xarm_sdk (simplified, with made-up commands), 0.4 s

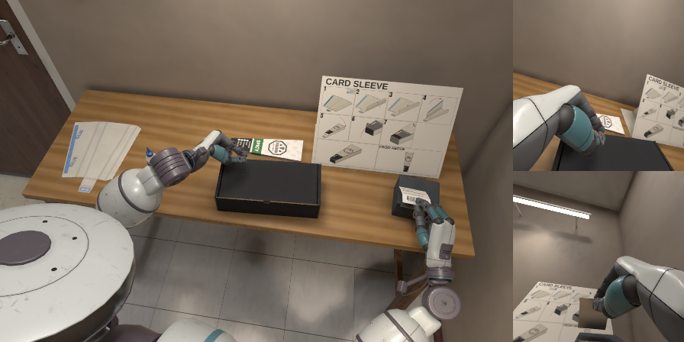R 747 -504 147, 83 50 -24, 37 -19 91, 0, tips 21 53 153, 25 69 155, 9 54 80. L 728 24 145, 37 -69 -62, -89 -46 0, 0, tips 21 -45 152, 26 -62 154, 9 -54 85. Base. Camera 73 -336 1082, 53 25 -81, 39 -92 -3
right.set_servo_cartesian([746.7, -504.4, 146.7, 104.8, -20.1, 115.7])
right.set_gripper_position(0)
right.move_thumb(21.4, 53.4, 152.5)
right.move_index(24.5, 69.0, 154.5)
right.move_middle(8.8, 54.2, 79.8)
left.set_servo_cartesian([728.5, 24.0, 145.1, -179.9, -51.7, -62.4])
left.set_gripper_position(0)
left.move_thumb(21.0, -45.2, 152.4)
left.move_index(26.5, -61.6, 154.2)
left.move_middle(8.6, -54.5, 85.3)
base.move(0.0, 0.0, 0.0)

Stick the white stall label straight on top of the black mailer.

right.set_servo_cartesian([731.9, -406.2, 164.0, 104.4, -20.2, 117.8])
right.move_thumb(22.5, 62.7, 149.4)
right.move_index(26.4, 59.7, 150.8)
right.move_middle(8.8, 55.8, 78.7)
left.set_servo_cartesian([728.3, 24.3, 145.0, -179.9, -51.7, -62.4])
left.set_gripper_position(4)
left.move_thumb(21.0, -48.8, 151.2)
left.move_index(26.3, -64.8, 154.3)
left.move_middle(8.6, -54.5, 85.2)
base.move(0.0, 0.1, 0.0)
